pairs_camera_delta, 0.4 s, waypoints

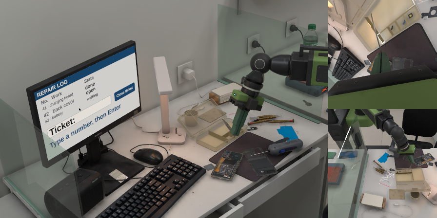R 253 79 1751, -31 92 25, 87 17 46, 1. Camera 1010, -5 -87 -49

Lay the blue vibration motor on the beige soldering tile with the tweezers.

position x=-1 y=+21 z=+8 rotation rx=+4.5 ry=+37.5 rz=+0.6 grip=+1
